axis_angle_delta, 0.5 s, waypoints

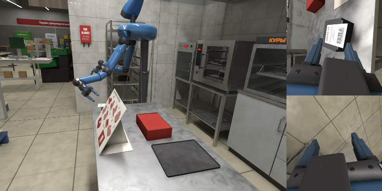R 554 -88 944, 47 2 -88, 88 2 47, 80. L 222 676 933, -83 24 -50, 54 14 -83, 56. Base. Camera -340 1994 1398, 10 -95 -30, -99 -12 4

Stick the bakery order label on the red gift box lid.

right position: 0.0 0.1 0.0; rotation: 0.88 0.04 0.48 0.2
left position: -4.0 2.2 -3.6; rotation: -0.05 -0.33 -0.94 0.5
base: 0.0 0.0 0.0
